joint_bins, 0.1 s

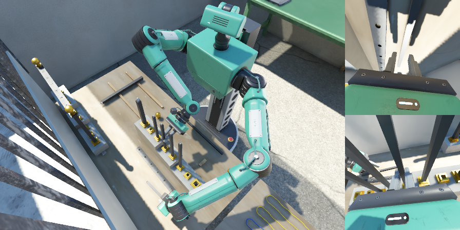R joints 125 -9 -118 107 -122 77 -53, 565 132 222, 87 0 -50, 0 -100 0, 12. L joints 92 42 -113 63 -47 62 -79, 732 310 39, 4 -50 -86, 100 9 0, 30. Torso joints 590. Base. Camera 805 517 1121, -34 -43 -84, -76 65 -3

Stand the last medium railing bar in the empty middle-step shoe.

127 128 128 127 129 127 127 83 125 127 129 126 128 127 126 69 128 128 128 128
